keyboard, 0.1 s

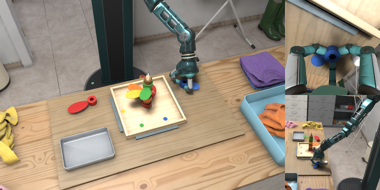R 219 945 812, 1 100 0, -23 0 97, 31, tips 0 -25 136, 21 12 136, -20 12 136. Camera 966, 2 78 62, 100 -3 0

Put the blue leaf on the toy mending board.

> x15 thumb 0 -1 1 index 1 1 1 middle -1 1 1
